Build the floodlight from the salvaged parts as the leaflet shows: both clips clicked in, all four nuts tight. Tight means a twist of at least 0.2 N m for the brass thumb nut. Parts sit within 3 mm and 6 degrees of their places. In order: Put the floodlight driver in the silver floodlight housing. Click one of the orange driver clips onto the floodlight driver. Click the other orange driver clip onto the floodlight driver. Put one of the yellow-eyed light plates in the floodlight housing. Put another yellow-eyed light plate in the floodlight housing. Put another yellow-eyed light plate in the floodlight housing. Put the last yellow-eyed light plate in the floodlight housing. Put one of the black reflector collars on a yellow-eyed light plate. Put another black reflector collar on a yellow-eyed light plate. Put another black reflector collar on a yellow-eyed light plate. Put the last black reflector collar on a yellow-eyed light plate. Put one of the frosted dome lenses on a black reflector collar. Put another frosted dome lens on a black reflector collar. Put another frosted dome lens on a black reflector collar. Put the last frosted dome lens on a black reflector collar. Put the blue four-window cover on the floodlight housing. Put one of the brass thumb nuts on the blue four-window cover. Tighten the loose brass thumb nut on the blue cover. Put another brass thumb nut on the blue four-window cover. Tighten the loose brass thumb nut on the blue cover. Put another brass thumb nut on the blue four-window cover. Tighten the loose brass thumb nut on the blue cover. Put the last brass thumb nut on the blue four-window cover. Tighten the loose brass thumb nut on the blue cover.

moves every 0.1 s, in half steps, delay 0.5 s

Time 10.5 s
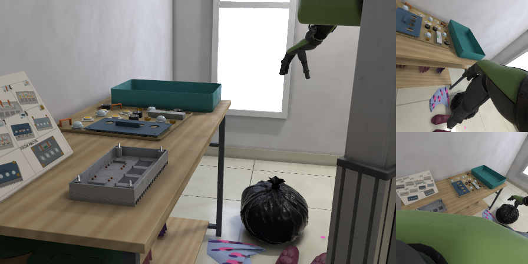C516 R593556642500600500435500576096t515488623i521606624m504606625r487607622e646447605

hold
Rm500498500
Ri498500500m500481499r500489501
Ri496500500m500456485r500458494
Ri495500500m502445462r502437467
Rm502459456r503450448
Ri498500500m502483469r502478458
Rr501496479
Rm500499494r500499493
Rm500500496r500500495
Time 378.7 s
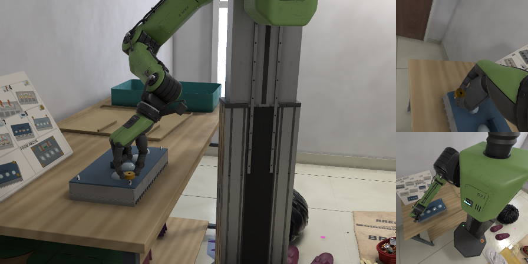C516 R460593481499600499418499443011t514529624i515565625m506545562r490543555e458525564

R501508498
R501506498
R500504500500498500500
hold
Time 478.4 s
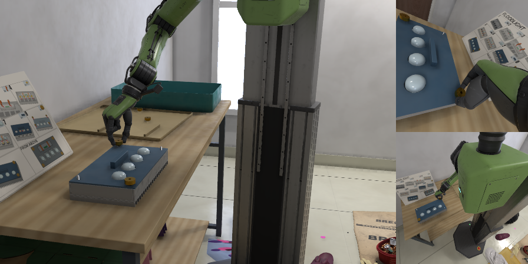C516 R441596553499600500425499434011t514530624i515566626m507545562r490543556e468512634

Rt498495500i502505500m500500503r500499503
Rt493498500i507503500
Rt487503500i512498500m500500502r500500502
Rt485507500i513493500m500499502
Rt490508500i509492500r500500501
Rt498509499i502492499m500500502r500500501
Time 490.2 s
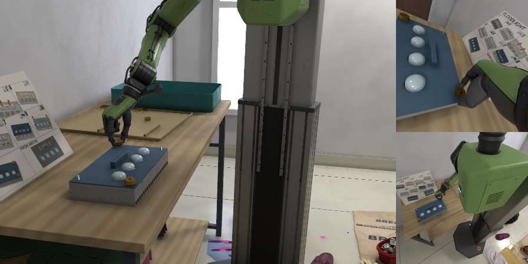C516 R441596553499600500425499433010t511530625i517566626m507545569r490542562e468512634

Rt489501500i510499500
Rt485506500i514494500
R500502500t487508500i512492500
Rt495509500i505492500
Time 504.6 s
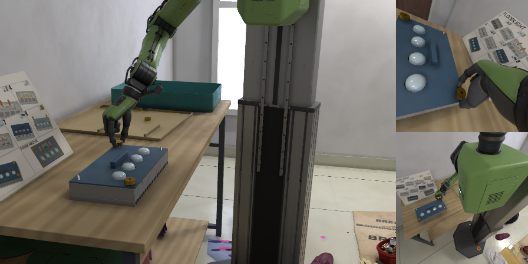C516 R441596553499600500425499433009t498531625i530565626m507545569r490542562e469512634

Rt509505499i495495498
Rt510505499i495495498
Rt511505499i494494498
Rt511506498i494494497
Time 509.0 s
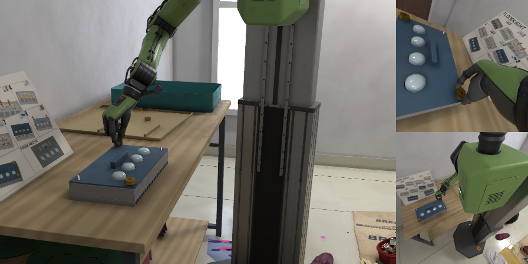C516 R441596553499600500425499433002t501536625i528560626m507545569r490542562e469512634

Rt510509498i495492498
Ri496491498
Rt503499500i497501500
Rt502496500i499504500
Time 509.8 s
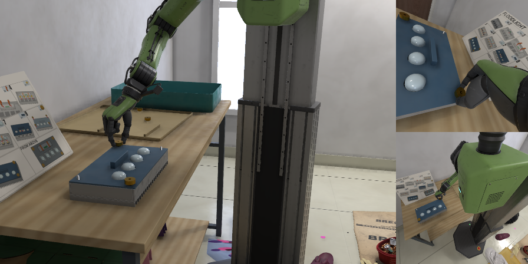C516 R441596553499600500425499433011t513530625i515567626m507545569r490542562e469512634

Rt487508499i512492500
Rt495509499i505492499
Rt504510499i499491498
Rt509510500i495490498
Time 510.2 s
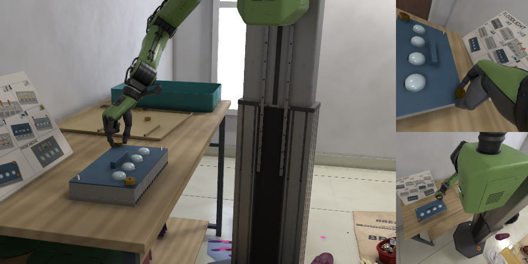C516 R441596553499600500425499433016t509526625i520570626m507545569r490542562e469512634

Rt510506500i495493498
Ri495494498
Rt509505500i495494498
Rt509505499i494494498
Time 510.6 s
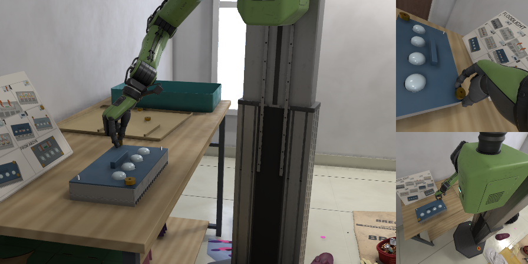C516 R441596553499600500425499433001t498536624i530560625m507545569r490542562e469512634

Rt510505498i494494497
Rt511506498i494494497
Rt511507497i494493497
Rt510508498i494492498
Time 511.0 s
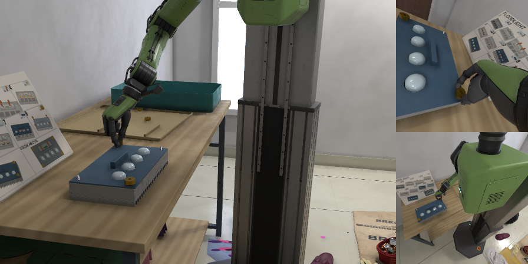C516 R441596553499600500425499433003t501535625i527561626m507545569r490542562e469512634

Rt509509498
Rt504500500i497500500
Rt502497500i499503500
Rt501495500i499505500
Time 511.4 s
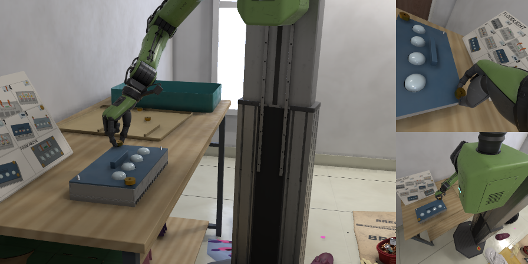C516 R440597553499600500425499433009t508531625i520565626m507545569r490542562e469512634

Rt498497500i502503500
Rt492500500i508500500
Rt486505500i513496500
Rt486508499i514493499
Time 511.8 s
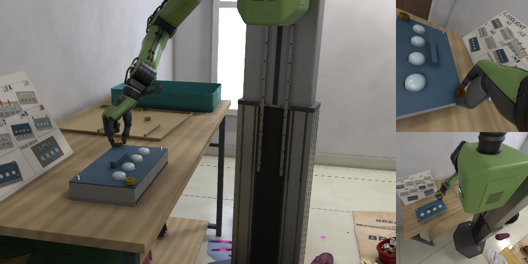C516 R441596553499600500425499433013t513528625i515568626m507545569r490542562e469512634

Rt492508499i508492499
Rt500509499i500492499
Rt507510500i495490499
Rt508510500i494490498
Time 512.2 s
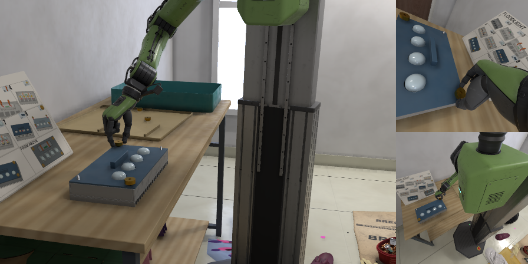C516 R441596553499600500425499433015t505527625i523569626m507545569r490542562e469512634

Rt509506500i496493498
Rt509505500i495494498
R500502500t510505499
Rt510505498i494494497
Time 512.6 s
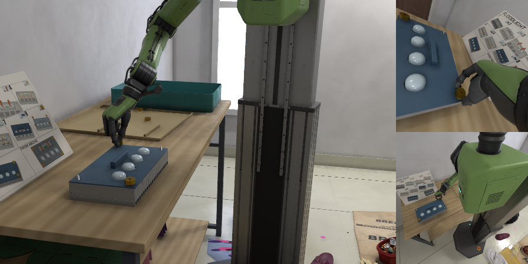C516 R441596553499600500425499433001t499536624i529560626m507545569r490542562e469512634

Rt511506498i494494497
Rt511507498i493494497
Rt511508498i494492498
Rt510509497i495491497
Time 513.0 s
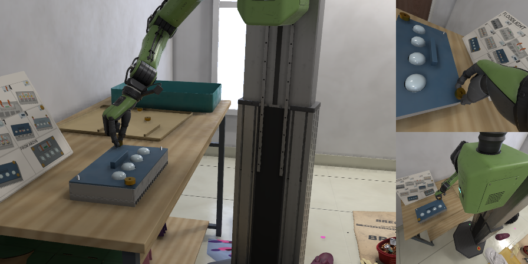C516 R441596553499600500425499433004t502534625i526562626m507545569r490542562e469512634

hold
Rt502498500i498502500
Rt501496500i500505500
Rt499496500i501505500
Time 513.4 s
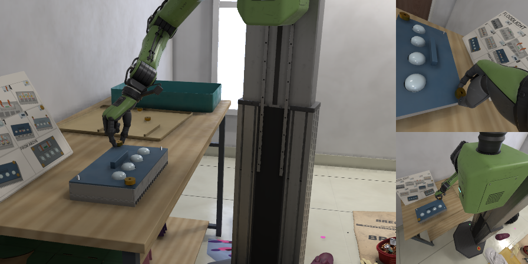C516 R441597553499600500425499433009t509531625i519566626m507545569r490542562e469513634

Rt495498500i506502500
Rt488502500i511498500
Rt485507500i514493500
Rt489509500i510492500
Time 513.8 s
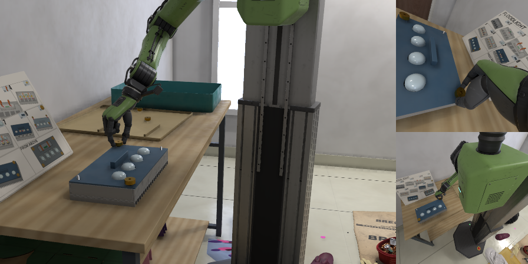C516 R441597553499600500425499433013t513528625i515568626m507545569r490542562e469513634

Rt497509499i504492499
Rt505510499i497491498
Rt508510500i494490498
Rt509506500
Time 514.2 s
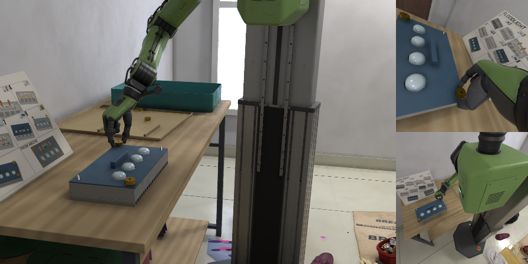C516 R441597553499600500425499433013t502528625i526568626m507545569r490542562e469513634

Rt509505500i496494498
Ri495494498
Rt510506499i495495498
Rt511506498i494494497
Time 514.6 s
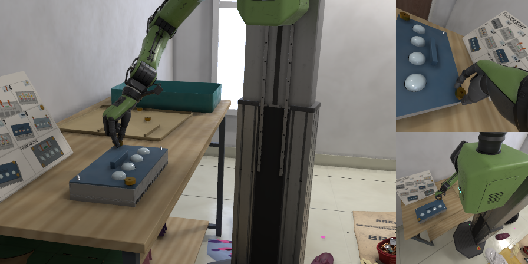C516 R441597553499600500425499433001t499537624i529560625m507545569r490542562e469513634

Rt512507498i494494497
Rt511507497i494493497
Rt510509497i494492497
Rt508510497i496491498
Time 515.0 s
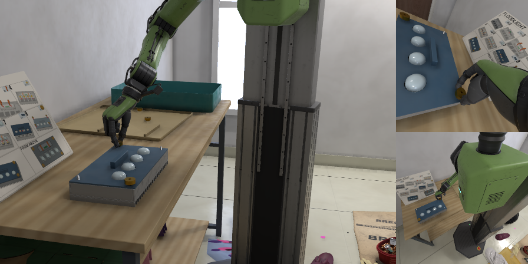C516 R441597553499600500425499433004t502534625i526562626m507545569r490542562e469513634

Rt503499500i497501500
Rt501497500i499504500
Rt501496500i500504500
Rt497497500i503503500
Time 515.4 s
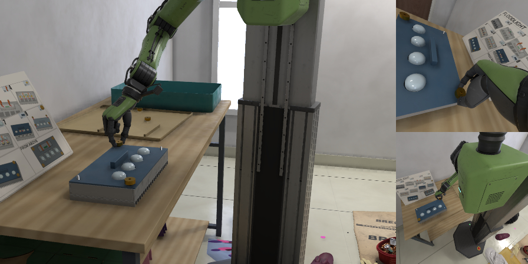C516 R441597553499600500425499433010t511530625i518566626m507545569r490542562e469513634

Rt491500500i509500500
Rt486505500i514495500
Rt486508499i513492500
Rt493509499i506492499
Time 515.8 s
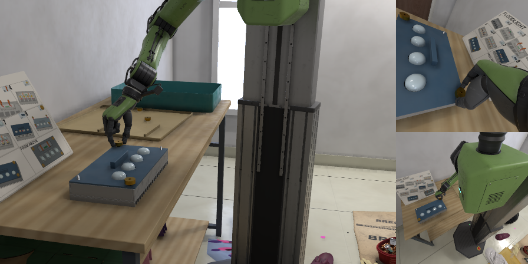C516 R441597553499600500425499433015t513527625i515569626m507545569r490542562e469513634

Rt501509500i499491499
Rt508510500i495490498
Rt508510500i494491498
Rt509506500i495494498
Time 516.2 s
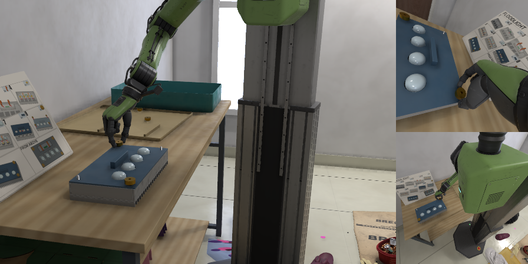C516 R441597553499600500425499433010t500530625i529566626m507545569r490542562e469513634

hold
Rt510505499i495494498
Rt511505498i494494497
Rt512506498i494494497
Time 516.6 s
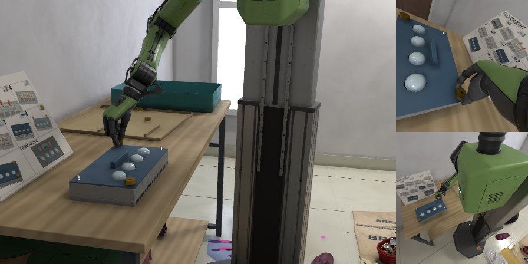C516 R441597553499600500425499433001t500536625i529560626m507545569r490542562e469513634

Rt512507498i494493497
Ri494492497
Rt509509497
Rt507510497i497491498
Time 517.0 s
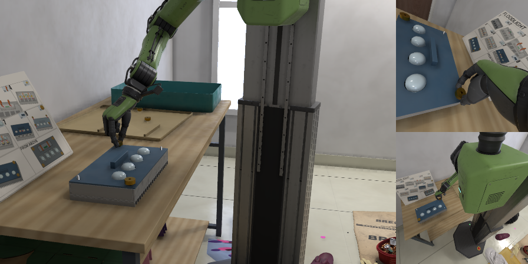C516 R441597553499600500425499433005t503533625i525563626m507545569r490542562e469513634

Rt502498499i498502500
Rt500495500i499505500
Rt498496500i502504500
Rt493499500i507502500
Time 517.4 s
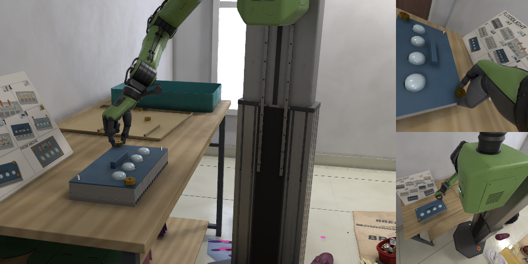C516 R441597553499600500425499433010t512530625i517566626m507545569r490542562e469513634

Rt487503500i512497500
Rt486507500i514493500
Rt490508500i509492500
Rt499509499i502492499
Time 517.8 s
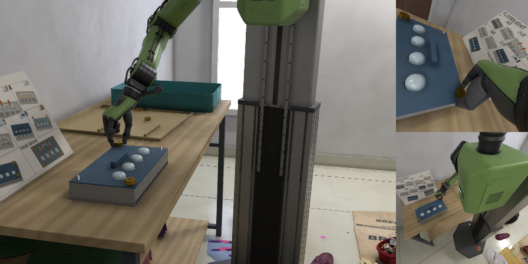C516 R441597553499600500425499433016t513526625i515570626m507545569r490542562e469513634

Rt506511499i496490498
Rt509511500i494490498
Rt509506500i495493498
Rt509505500
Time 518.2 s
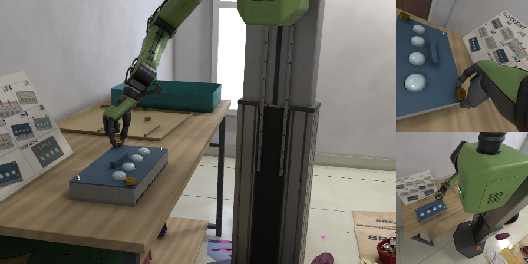C516 R441597553499600500425499433009t498531625i530564626m507545569r490542562e469513634

Rt509505499i495494497
Rt510505499i494494498
Rt511506498i494494497
Rt512507498i494493498
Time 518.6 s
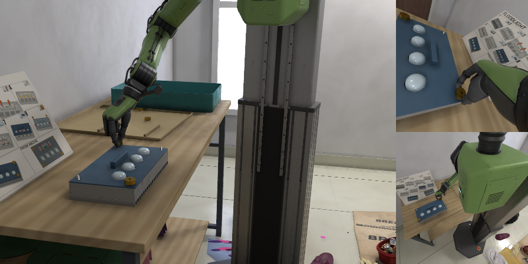C516 R441596553499600500425499433001t500536625i528560626m507545569r490542562e469513634

Rt511508497i494492497
Rt510509497i495492497
Ri497491497
Rt503499500i498501500
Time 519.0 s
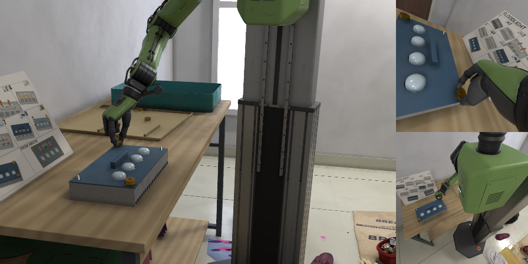C516 R441597553499600500425499433007t504533625i523564626m507545569r490542562e469513634

Rt501496500i499504500
Rt500496500i500505500
Rt495498500i504503500
Rt489501500i510499500
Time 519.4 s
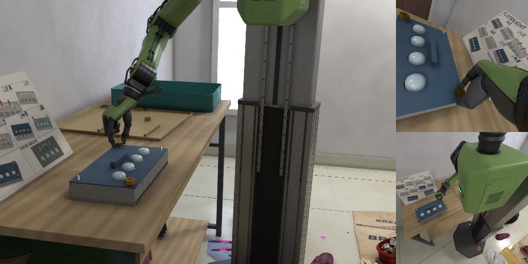C516 R441597553499600500425499433010t513530625i516566626m507545569r490542562e469513634

Rt486506500i514494500
Rt487508499i512492500
Rt495509499i505492499
Rt503510500i498491499
